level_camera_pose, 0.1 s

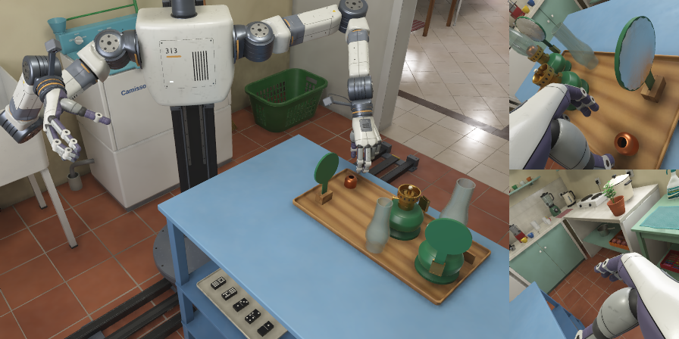R -357 529 848, 85 47 -25, -30 4 -95, 96, tips 15 -12 123, 21 106 124, 4 106 125, -13 107 122, -28 104 102. L 316 805 1135, 1 100 0, -11 0 99, 65, tips 15 -7 124, 24 -86 125, 6 -87 125, -10 -40 66, -21 -39 60. Base. Camera 1729, 0 59 81, 100 0 0
R411632462585547475470504405096t500500500i500500500m500500500r500500500l500500500 L579701534501600500489500599065t500500500i500500500m500500500r500500500l500500500 B500500500

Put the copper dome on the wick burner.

L577705536501600500480500598065
